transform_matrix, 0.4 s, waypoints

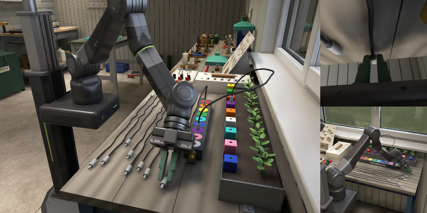R 567 -487 878, -4 -71 -70, 100 -6 0, 11. Base. Camera 678 -957 1278, -24 89 -39, 97 25 -1
matrix: 0.042 0.998 -0.043 0.567 0.704 -0.060 -0.708 -0.487 -0.709 -0.001 -0.705 0.878; gripper: 0.011
base: 0.000 0.000 0.000

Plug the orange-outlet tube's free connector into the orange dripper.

matrix: 0.154 0.983 -0.099 0.579 0.828 -0.183 -0.529 -0.434 -0.539 0.000 -0.843 1.022; gripper: 0.000
